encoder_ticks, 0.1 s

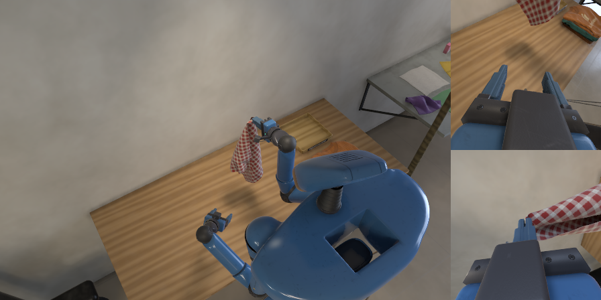R joints -18 41 137 -18 -99 91, 600 -114 1493, 98 0 -21, -21 0 -98, 2. L joints 21 -5 130 54 -100 -53, 454 172 1137, 47 -67 -57, -82 -58 0, 70. Torso joints 812. Base. Camera -371 619 2741, 55 -32 -77, -54 -84 -3
1842,2511,3601,1847,917,3083,2,2291,1995,3528,2662,914,1440,70,812,0,0,2048

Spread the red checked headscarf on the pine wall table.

1841,2511,3600,1846,918,3083,4,2292,1995,3526,2663,913,1439,70,812,0,0,2048
